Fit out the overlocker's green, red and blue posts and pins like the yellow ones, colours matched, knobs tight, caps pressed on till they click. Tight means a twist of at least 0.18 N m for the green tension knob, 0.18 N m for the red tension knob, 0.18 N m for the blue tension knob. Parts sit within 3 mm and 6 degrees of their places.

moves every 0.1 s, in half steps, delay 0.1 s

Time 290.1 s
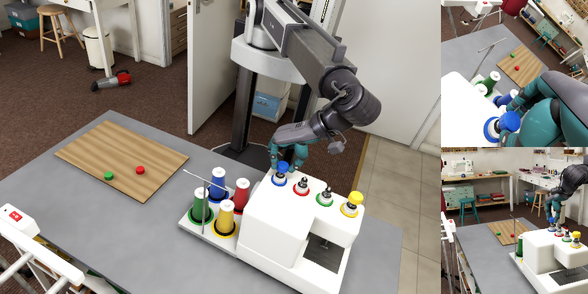C541 R545632387500600500405500530025t515525622i523566623m506564624r493528565l483531557e570583407

R498500498498402500500i500501500m500501500
R498500500498394500500t500495499i500505500m500505499
R498498500498392500500t500494499i500506500m500509499r499500503l500500502
R498498500498390500500t500496499m500507499r499499506l500500508
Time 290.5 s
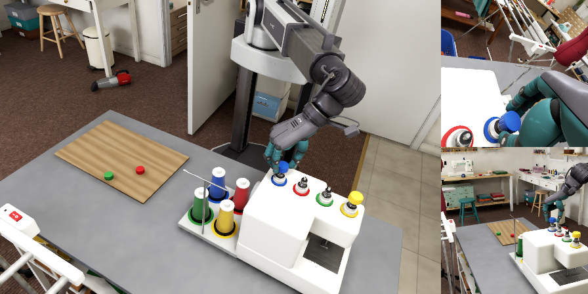C541 R545632387500600501406500466031t515522622i523568623m506568623r493529565l483531557e568583422

R498500500498392500500t501500500r499501509l500499509
R498500500498392500500t500503501l499501509
R498498500498392498500r500502505
R498498500498392498500t500502500l500502504
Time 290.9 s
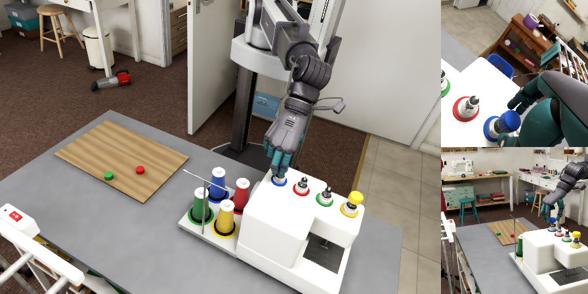C541 R545633387500600501467501406036t515522622i523572623m506573623r492530575l482531567e551584439

R498498498498392498500m501500500r500501502
R498498498498392498500r500501502l500501502
R498498498500392498500l500501502
R498500500500392498500
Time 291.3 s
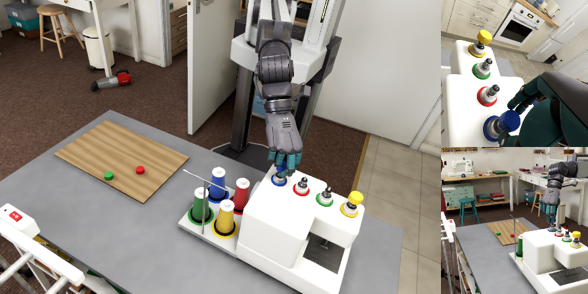C541 R545632387499600500543501410035t515523622i523572623m507573623r492531578l482532570e534584435

R498500500500394498500
R498498500502408498500
R498498498502428498500
R498500500502458498500
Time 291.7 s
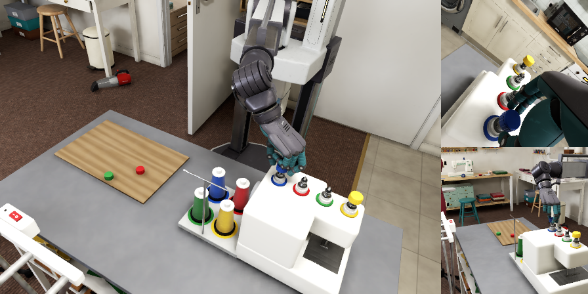C541 R545632387499600499587500451035t515523622i523572623m507573623r492531578l482533570e526583424

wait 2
R498498500
Rt500501500i500499500m500499500
Rt500504500i500495500m500496500
hold
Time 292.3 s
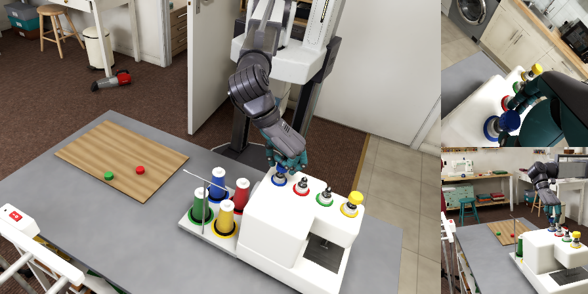C541 R545632387500600499592500461034t515523622i523571623m507572623r492531578l482533570e523583419

Rt500504500i500495500m500496500
Rt500504500i500495500m500496500
Ri500495500m500496500
Rt500499500i501500500m500496500
